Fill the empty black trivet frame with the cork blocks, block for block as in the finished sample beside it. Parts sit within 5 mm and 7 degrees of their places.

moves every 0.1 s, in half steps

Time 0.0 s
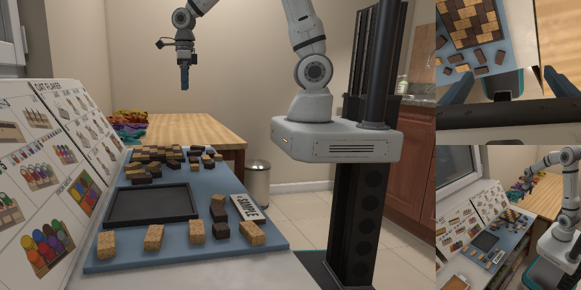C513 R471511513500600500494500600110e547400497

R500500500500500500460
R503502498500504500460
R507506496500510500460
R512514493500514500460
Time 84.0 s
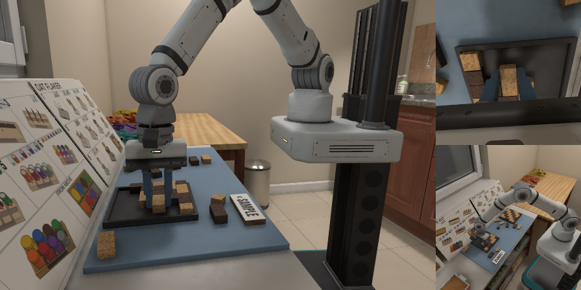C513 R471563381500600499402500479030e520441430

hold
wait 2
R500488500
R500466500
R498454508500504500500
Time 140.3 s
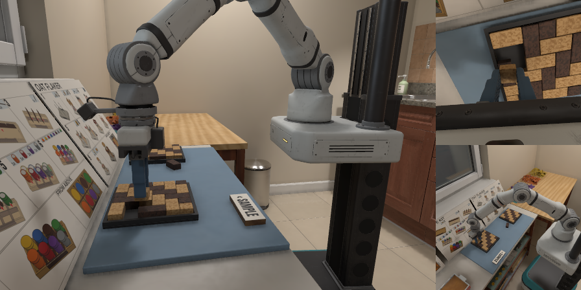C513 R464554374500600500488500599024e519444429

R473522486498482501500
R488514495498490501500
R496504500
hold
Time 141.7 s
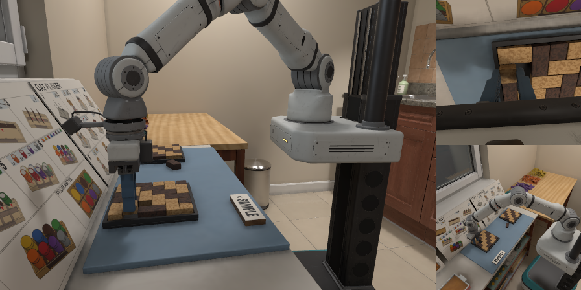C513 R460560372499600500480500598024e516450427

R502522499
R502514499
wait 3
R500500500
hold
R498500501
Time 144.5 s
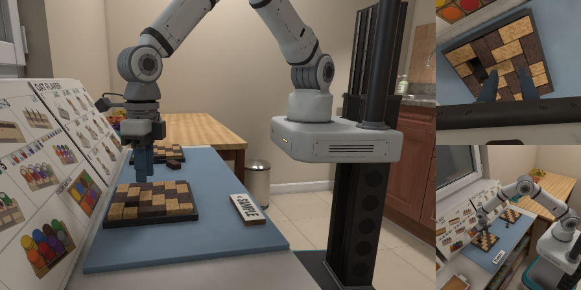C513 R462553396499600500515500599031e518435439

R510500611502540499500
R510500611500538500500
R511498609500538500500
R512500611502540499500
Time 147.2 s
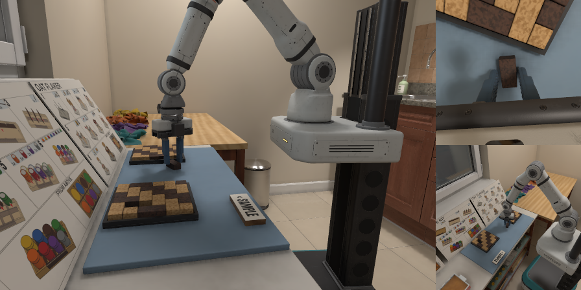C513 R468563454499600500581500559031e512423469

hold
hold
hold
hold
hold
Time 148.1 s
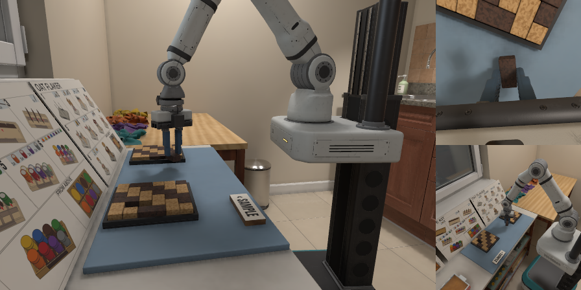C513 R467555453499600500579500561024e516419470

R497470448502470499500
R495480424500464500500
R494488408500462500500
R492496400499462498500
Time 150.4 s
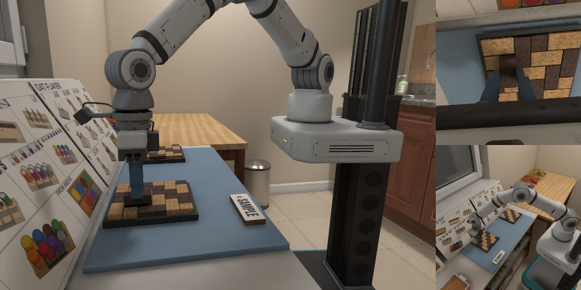C513 R462556379500600500480500598024e517443431

R500498500
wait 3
R500506500500498500500
R500512500
R500518500
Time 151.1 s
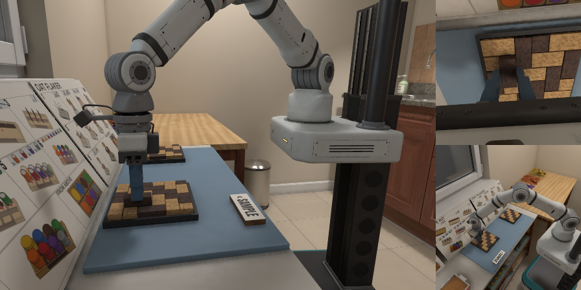C513 R462557379500600500479500598024e517444431

R501518502
R503516501
R500512500
R500506500
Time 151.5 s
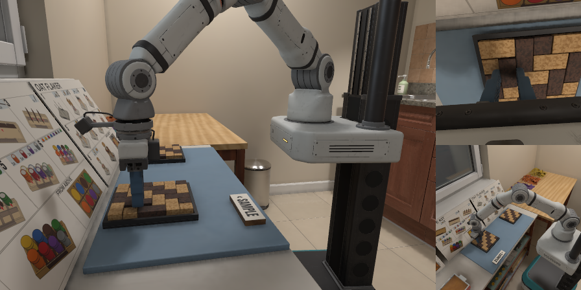C513 R462560379500600500479500598024e516446430

R500502500
hold
hold
R500500500500500500510
R500500500500500500507
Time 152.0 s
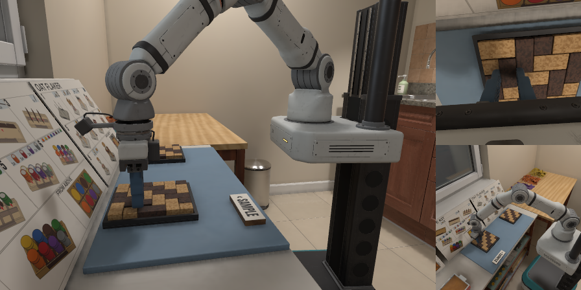C513 R462561379500600500479500598028e516446430

hold
hold
hold
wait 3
R500478500500500500524
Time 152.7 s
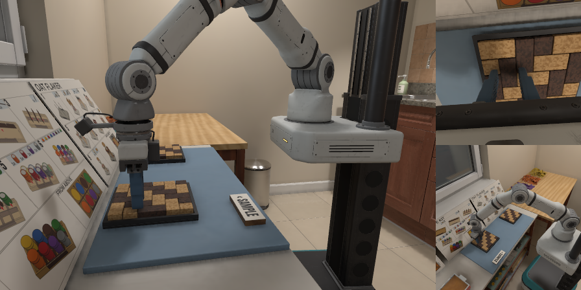C513 R462561379500600500479500598031e516446430

R503456501
R514448501
R530456503
R549446504
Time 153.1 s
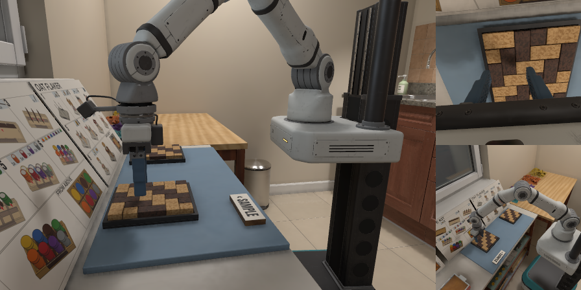C513 R464552379500600500479500598055e519440432

R563428505
R563416505
R553420503
R536436502
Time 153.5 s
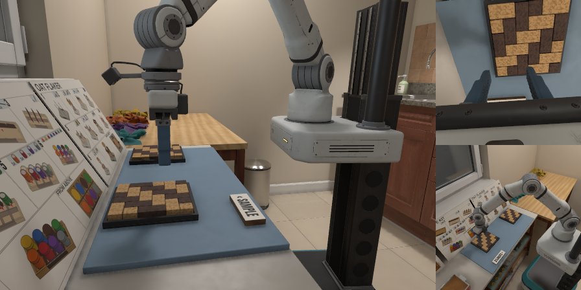C513 R476537380499600500479500598055e529426437

R523454503
R510476501
hold
hold
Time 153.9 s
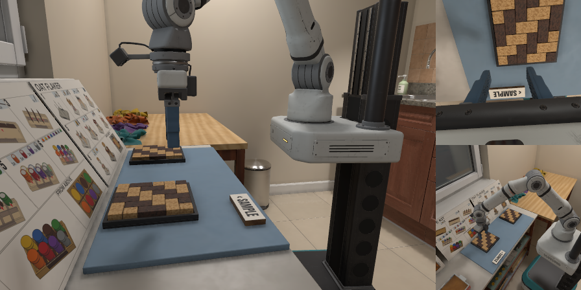C513 R479530380499600500479500598055e533423439

hold
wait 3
R501502502
hold
R500500500
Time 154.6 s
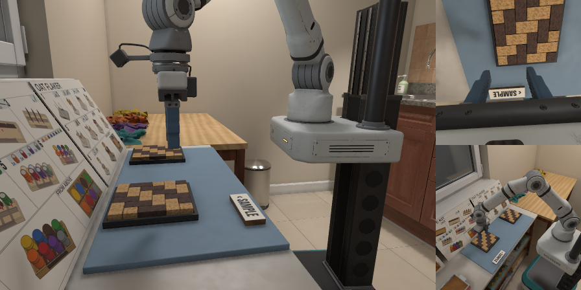C513 R479531380500600500479500598055e532423439

hold
hold
hold
hold
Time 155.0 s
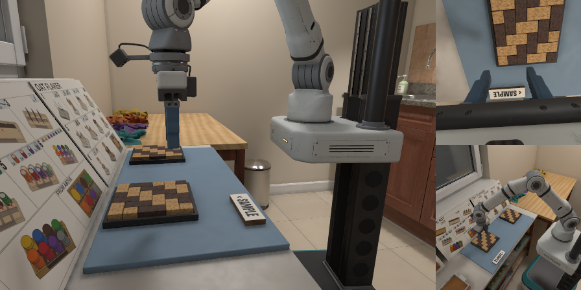C513 R479531380500600500479500598055e532423439

hold
hold
hold
hold
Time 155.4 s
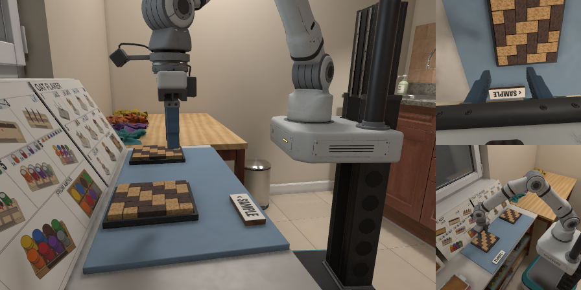C513 R479531380500600500479500598055e532423439

done
